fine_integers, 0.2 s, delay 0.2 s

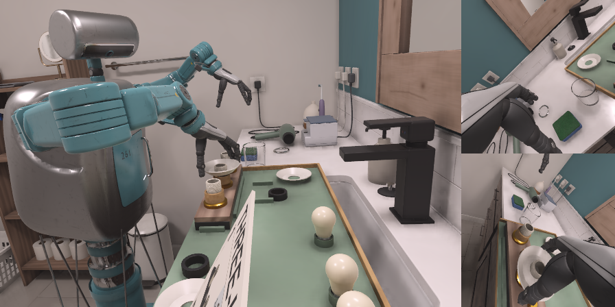R 410 -67 108, 0 0 -100, 70 71 0, 96, tips 15 3 126, 22 116 118, 4 117 120. L 428 333 227, 0 0 -100, -100 0 0, 96, tips 15 12 123, 21 -106 124, 4 -106 125. Base. Camera 567 -836 368, -14 95 -28, 99 11 -9
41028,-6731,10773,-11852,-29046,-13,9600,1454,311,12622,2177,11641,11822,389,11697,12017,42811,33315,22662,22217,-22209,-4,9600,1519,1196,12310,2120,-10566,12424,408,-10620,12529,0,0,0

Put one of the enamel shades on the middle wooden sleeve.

41031,-6728,10037,-11851,-29056,-24,8390,1452,1350,12695,2153,11145,12030,400,11229,12140,42806,33322,22662,22216,-22209,-3,9600,1519,1196,12310,2120,-10566,12424,408,-10620,12530,0,-2,0
